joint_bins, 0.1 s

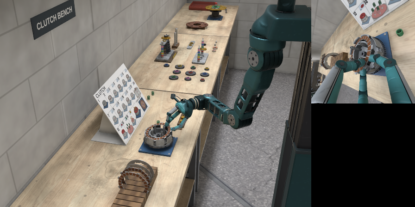R joints 57 12 76 95 -91 88, 471 -182 952, 68 45 -58, -48 -33 -82, 15, tips 0 -3 148, 19 11 154, -19 11 154. Torso joints 760. Base. Camera 304 1362 1905, 13 -87 -47, -99 -13 -2

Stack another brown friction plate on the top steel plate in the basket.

129 128 131 126 127 130 31 128 126 128 129 128 128 127 128 128 128 128 128 128
